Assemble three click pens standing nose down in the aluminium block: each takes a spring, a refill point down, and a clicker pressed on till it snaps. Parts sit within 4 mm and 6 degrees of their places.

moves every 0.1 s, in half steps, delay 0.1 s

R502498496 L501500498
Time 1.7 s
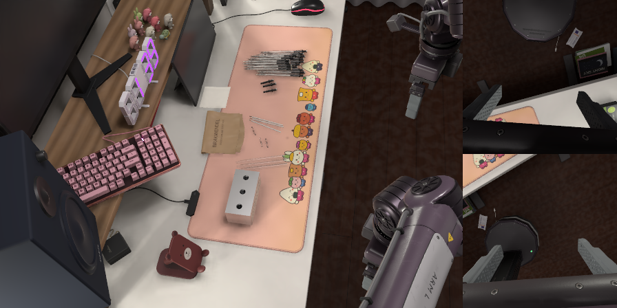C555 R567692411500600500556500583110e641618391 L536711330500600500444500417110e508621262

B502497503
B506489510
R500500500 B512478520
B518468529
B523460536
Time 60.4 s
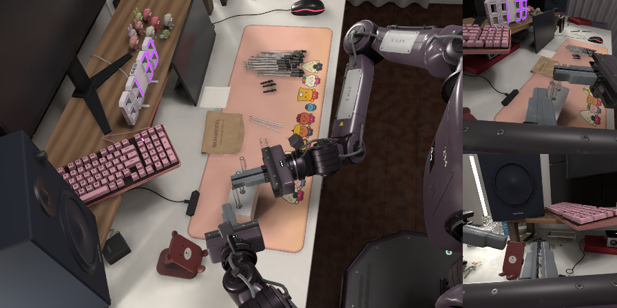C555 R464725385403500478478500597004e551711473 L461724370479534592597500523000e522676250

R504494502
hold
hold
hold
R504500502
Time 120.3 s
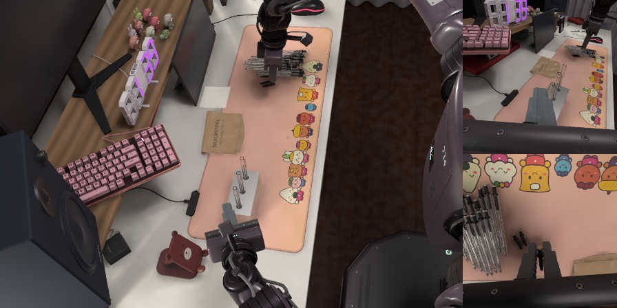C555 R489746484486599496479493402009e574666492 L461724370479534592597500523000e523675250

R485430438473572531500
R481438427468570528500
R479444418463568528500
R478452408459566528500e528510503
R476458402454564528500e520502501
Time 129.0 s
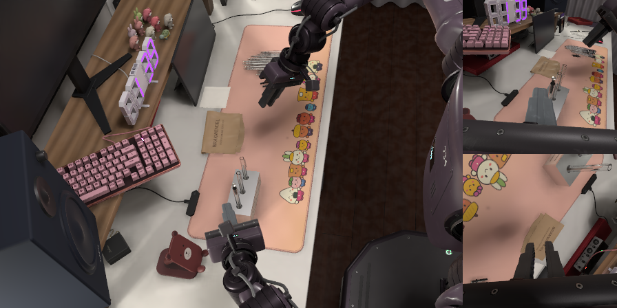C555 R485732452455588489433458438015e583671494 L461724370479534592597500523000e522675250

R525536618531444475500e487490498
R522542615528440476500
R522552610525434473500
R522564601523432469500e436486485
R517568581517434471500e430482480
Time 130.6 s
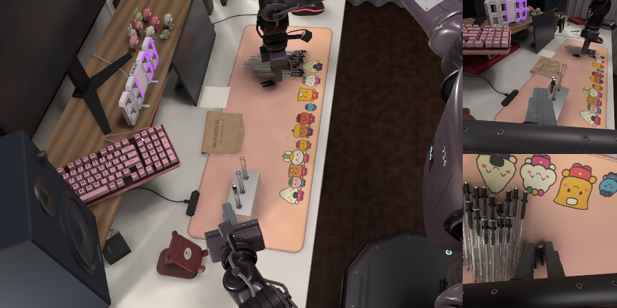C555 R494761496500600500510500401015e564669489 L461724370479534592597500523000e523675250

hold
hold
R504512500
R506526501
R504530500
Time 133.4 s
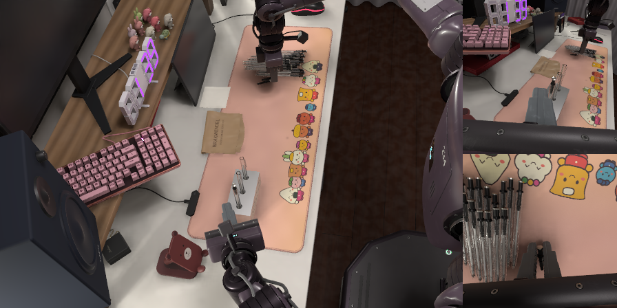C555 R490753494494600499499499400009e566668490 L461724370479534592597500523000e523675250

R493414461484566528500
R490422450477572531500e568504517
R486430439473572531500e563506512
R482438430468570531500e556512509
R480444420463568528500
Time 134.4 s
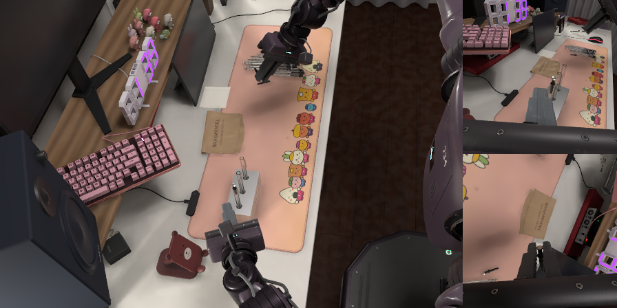C555 R480721452434574485427432491009e593673495 L461724370479534592597500523000e522675250

R474480388438550524500
R474484388434546524500e467500499
R473488390430542523500
R473492394428536522500
R475498395428532522500
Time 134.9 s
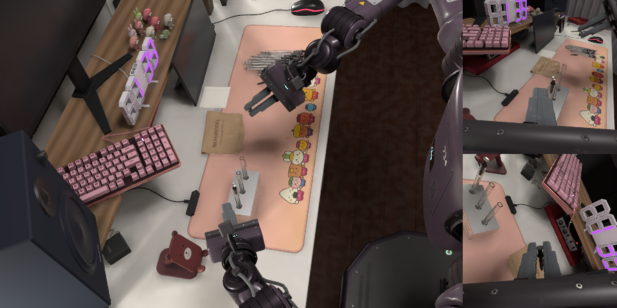C555 R473717424415548480450435557009e582675494 L461724370479534592597500523000e522675250

R479500409429526520500
R482504421430520518500e422546478
R484508435433516517500
R487510446435512516500
R490514459452508514500
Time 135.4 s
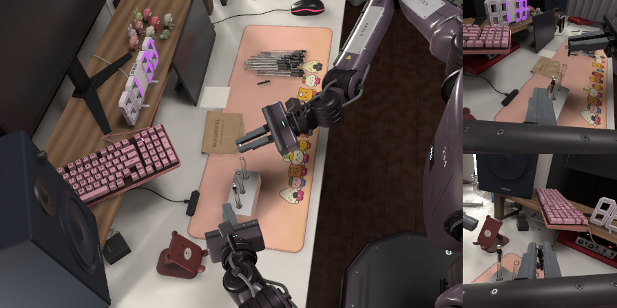C555 R467718402404518477474483595009e562689487 L461724370479534592597500523000e523676250

R492518467473506509500
R498512479488502505500
hold
R503500499
R502500501
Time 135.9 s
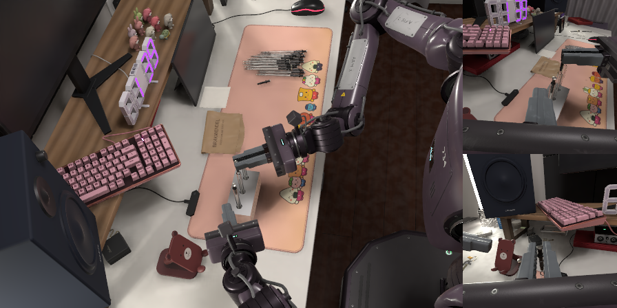C555 R465721395403508477477500597009e556696483 L461724370479534592597500523000e523675250

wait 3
R502500501
hold
hold
R502504501501500498500
R501508503e495496497
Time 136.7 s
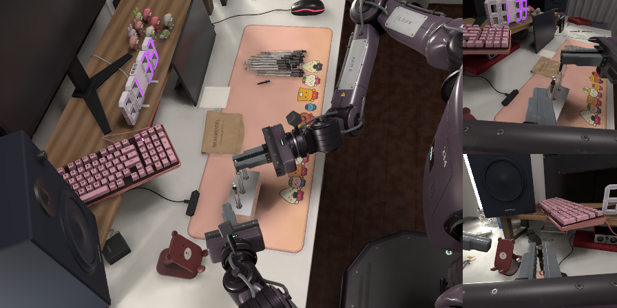C555 R465722396403509478477500597009e556696483 L461724370479534592597500523000e523676250

R503508504
R504508500498500499500
R503510499
R503512499501500498500
hold
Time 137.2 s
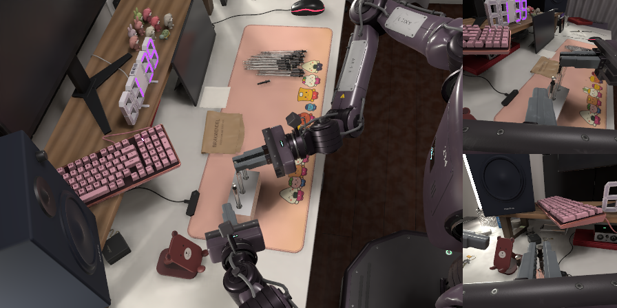C555 R465723396403508478477500597009e555696482 L461724370479534592597500523000e522675250

hold
R504502502
R504494500
R503492499
hold
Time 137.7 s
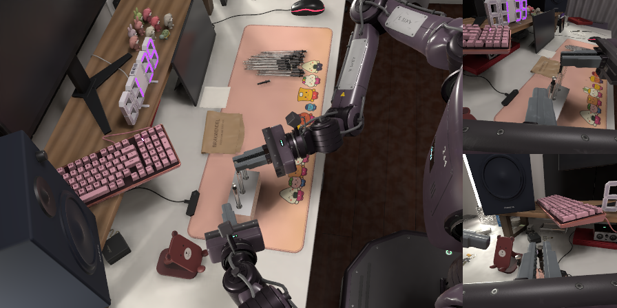C555 R465722396403510478477500597009e556695483 L461724370479534592597500523000e522675250

hold
hold
hold
R504500502
R503502499
R503506499
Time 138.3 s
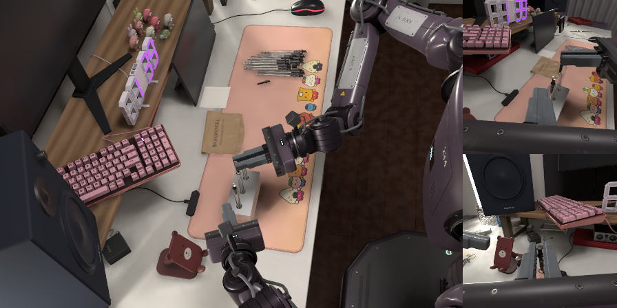C555 R465722396403510478477500597009e556695483 L461724370479534592597500523000e522675250

R502508501
R503508499
R503508499
hold
hold
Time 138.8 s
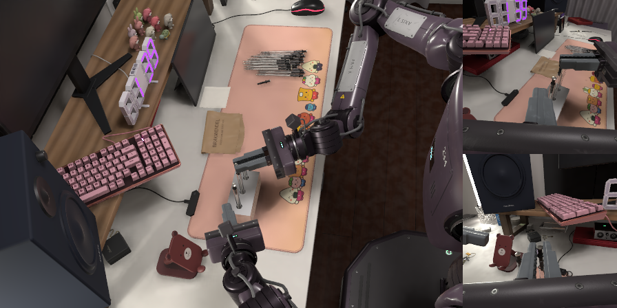C555 R465724396403510478477500597009e555697482 L461724370479534592597500523000e522675250

hold
R504508500
R504518500
R502520501
R502518501e492504494
R504518502501500498500
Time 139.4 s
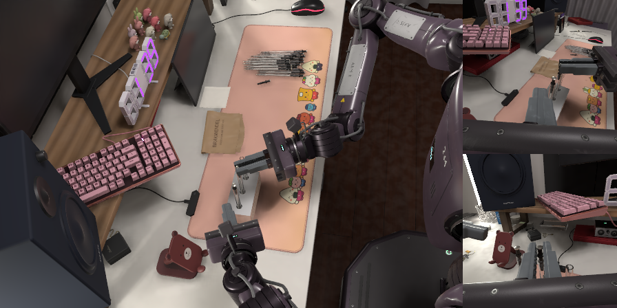C555 R465728396403510478477500597009e555698481 L461724370479534592597500523000e522675250

R504516502502500496500
R506522501501500494500
R506526501
R504526502502500492500
hold
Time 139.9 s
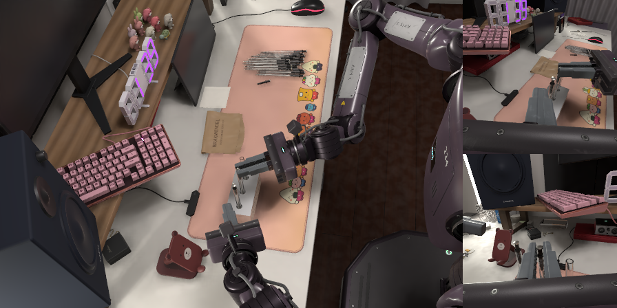C555 R466729395403510477477500597009e555699481 L461724370479534592597500523000e522675250

R504516502503500495500
R504508502502500496500
R502498501501500498500
R502490501
R502488501
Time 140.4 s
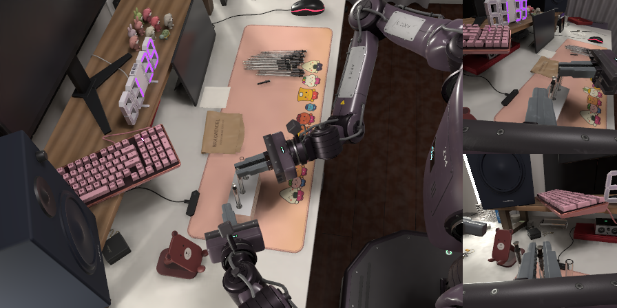C555 R465729396403511477477500597009e555699481 L461724370479534592597500523000e522675250

R502492501499500502500
hold
hold
R503504499
R504508500500500500510
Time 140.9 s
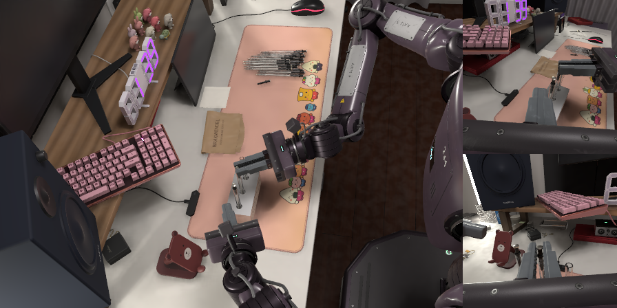C555 R465728396403510477477500597009e555699481 L461724370479534592597500523000e522675250

R504506502
R502502501
hold
R504498500503500499500
R515496506513500497500e503482508
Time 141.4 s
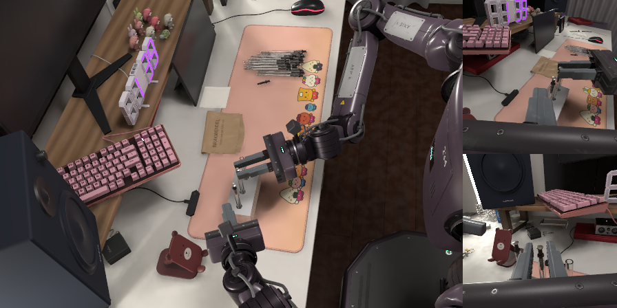C555 R465730396403510477477500597019e555699481 L461724370479534592597500523000e522675250

R527492509527496496500
R528490512550492490500
R526490515566486485500e531430532
R522492523569482484500e535422529
R518494530565480484500e534436522
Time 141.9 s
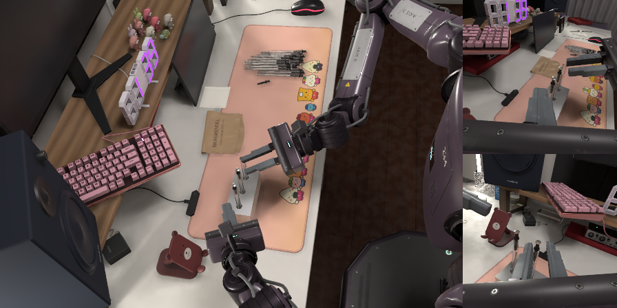C555 R472727400408531478466457584019e562684488 L461724370479534592597500523000e522675250

R518494536563476483496e529444517
R521498551565470482500e531448514
R522498567569466479500e531452509
R522500583570460477500e536458509
R522504597571454476500
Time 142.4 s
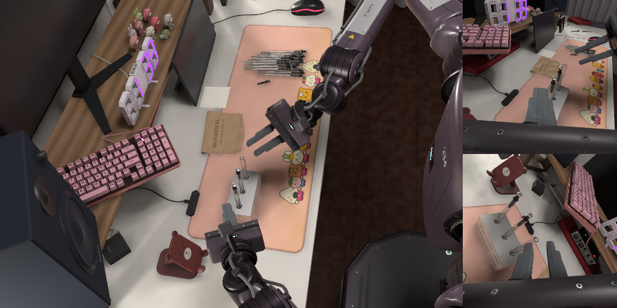C555 R476726413420556481441428536016e573671492 L461724370479534592597500523000e522675250

R524508611569448475500
R523512622563442474500
R522518628557440473500
R521522630551440475500
R519526629545438474500e504488500
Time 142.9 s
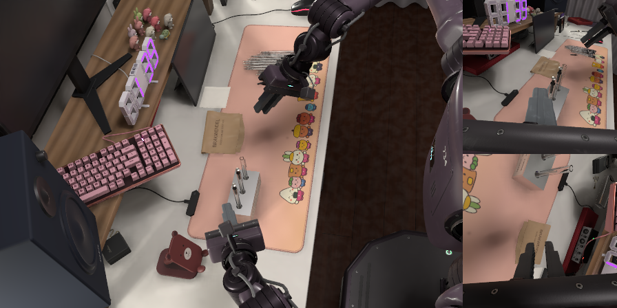C555 R482729446445582487428445458015e584669494 L461724370479534592597500523000e522675250

R520532627541436474500
R518538626538434474500
R519548625532432472500
R518556617529428470500
R515566607525426468500e422480478
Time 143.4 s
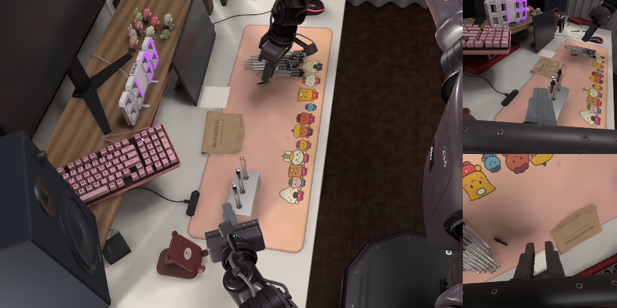C555 R487742485478597494470487405015e576666492 L461724370479534591597500523000e523676250

R512574587520428470500
R508574563515436474500
R507566535509460482500
R505550516504484493500
R504528505503496499500
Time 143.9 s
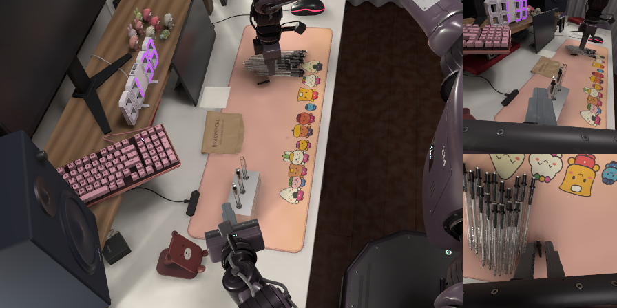C555 R489759500500600499514499401015e559666486 L461724370479534591597500523000e523675250

hold
hold
hold
hold
hold
R501498498
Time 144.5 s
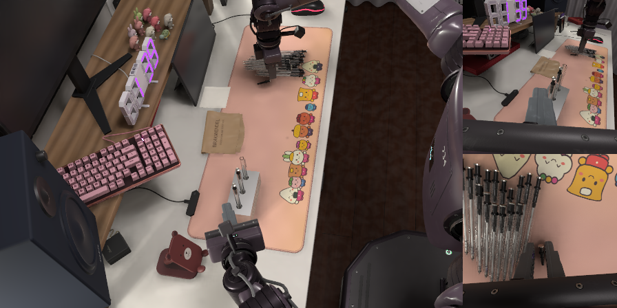C555 R489762500500600500515500401015e558667486 L461724370479534592597500523000e523675250

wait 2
R492508494
R484520492
R488528494
R497528496
R503518499
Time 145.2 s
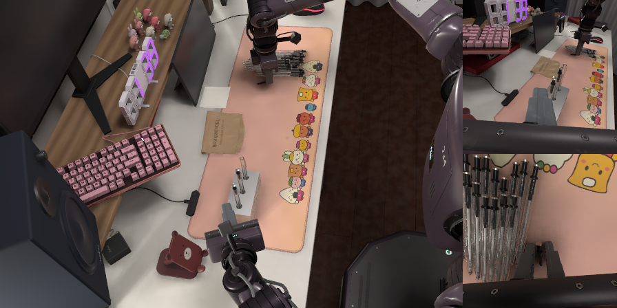C555 R486767499500600500515500401015e554670484 L461724370479534591597500523000e523675250

R503506499
hold
hold
R503500499500500500485
hold
R503498499
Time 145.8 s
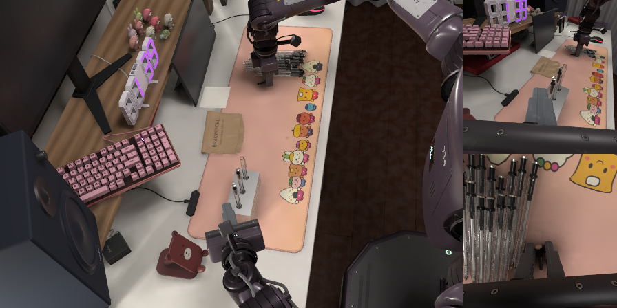C555 R487769499500600500515500401015e554670484 L461724370479534592597500523000e523675250

hold
hold
hold
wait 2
R501474498
R500446496499502502500
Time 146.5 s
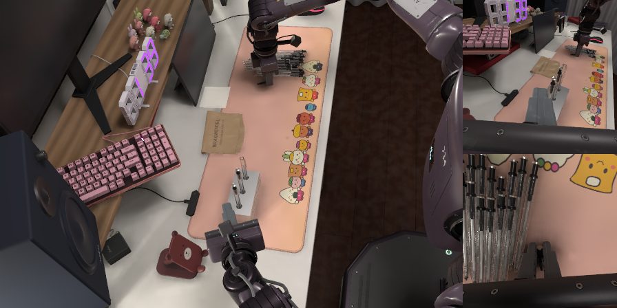C555 R486767499500600500515500401009e555669484 L461724370479534591597500523000e523675250

R501420489498514508500
R500408482495530513500
R498408472489550521500
R495414461484566528500e574496527
R492422453477572531500e578504524
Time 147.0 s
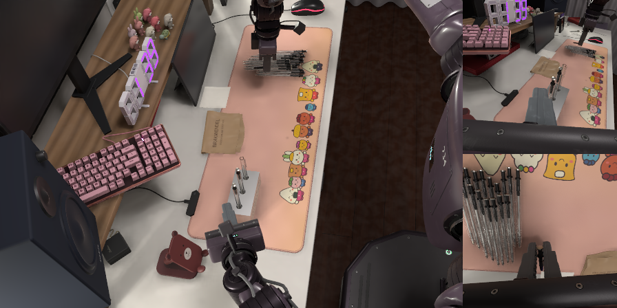C555 R486746494486599496485494401009e571664491 L461724370479534592597500523000e523675250

R490428445473574531500e571512519
R488438435467572530500
R486446426463568528500
R486452418457566527500
R484458413452564527500
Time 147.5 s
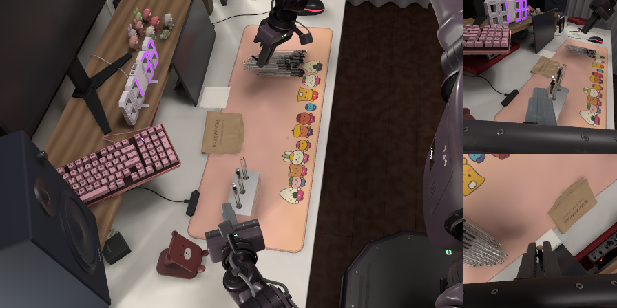C555 R482728477453588489434457438009e590670494 L461724370479534592597500523000e522675250

R482464408449562525500
R482470403443558523500
R480474398439554523500
R480480398436550524500
R480484398434546523500
